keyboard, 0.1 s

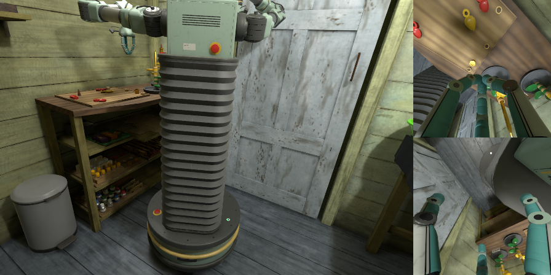R 135 -54 1229, 0 100 0, -100 0 7, 142, tips 0 -82 147, 71 41 147, -71 41 147. L -494 53 1454, 0 100 0, -58 0 81, 0, tips 0 9 148, 8 -4 148, -6 -3 148. Base. Camera 1117, 2 39 92, 100 -6 0

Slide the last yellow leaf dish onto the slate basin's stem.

L> a2 f2 s1 x1 index -1 1 -1 middle 1 0 -1
